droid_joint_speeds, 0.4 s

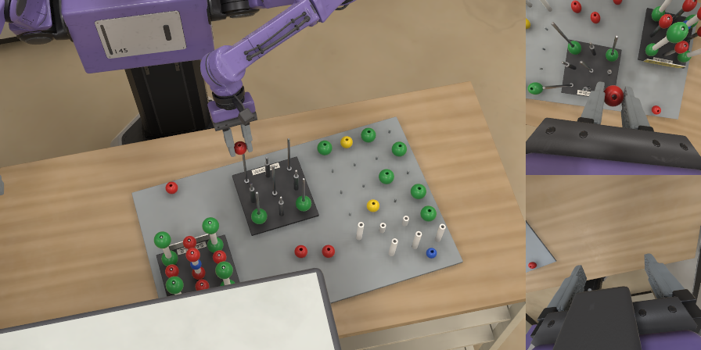R joints 155 -3 -23 77 42 -98 8, 528 -363 1089, 0 0 -100, 0 -100 0, 94. L joints 145 54 57 126 71 93 47, 461 199 1010, 41 6 -91, 17 -99 1, 29. Torso joints 649. Base. Camera 1349 202 2542, -47 2 -88, 13 99 -4

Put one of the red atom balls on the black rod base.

[0.00, 0.00, 0.00, 0.00, 0.00, 0.00, 0.00, 0.00, -0.05, 0.23, -0.20, -0.10, -0.15, -0.12, -0.24, 0.78, 0.000, 0.000, 0.000, 0.000]
